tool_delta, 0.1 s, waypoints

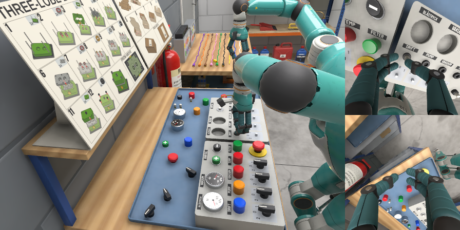R 290 445 1193, -1 100 0, 75 1 -66, 16, tips 0 -17 146, 12 16 147, -12 16 147. L 191 516 694, -1 100 2, -14 -2 99, 12, tips 0 13 142, 12 -16 147, -12 -16 147. Base. Camera 1435, -4 54 84, 100 8 0

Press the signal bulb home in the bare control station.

R499499500500500500501t500500500i500501500m500501500 L501495515503499500505t500504503i500499500m500500500 B499500500
